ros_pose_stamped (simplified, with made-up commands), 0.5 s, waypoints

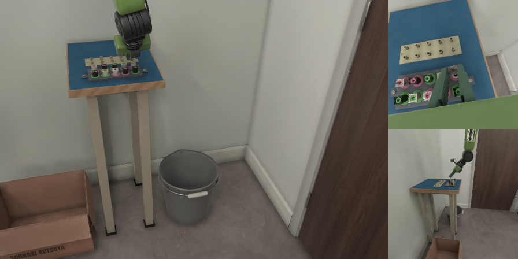R 921 -100 846, 50 44 -75, 73 -67 9, 19. Camera -46 -848 1401, 73 37 -58, 47 -88 4
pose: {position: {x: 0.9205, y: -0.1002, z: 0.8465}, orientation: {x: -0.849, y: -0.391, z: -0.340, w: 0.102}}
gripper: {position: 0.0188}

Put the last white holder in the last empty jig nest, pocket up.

pose: {position: {x: 0.9185, y: -0.1053, z: 0.8405}, orientation: {x: -0.844, y: -0.350, z: -0.375, w: 0.157}}
gripper: {position: 0.0138}
